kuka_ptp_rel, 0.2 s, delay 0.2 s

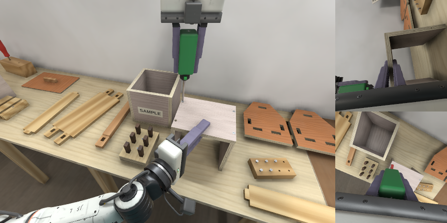R joints 118 2 -107 46 120 -98 42, 559 -49 286, 2 0 -100, 1 -100 0, 42. L joints 30 25 -73 121 -37 -42 -20, 454 -102 156, 76 -65 0, 0 0 -100, 12. Torso joints 374. Base. Head 0 43. Camera 149 0 499, 73 0 -68, 0 -100 0

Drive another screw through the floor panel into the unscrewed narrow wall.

R: PTP_REL {A1 0.03, A2 0.19, A3 0.03, A4 0.45, A5 -0.01, A6 0.13, A7 0.23}
R: GRIP(31.5)
L: GRIP(0.0)
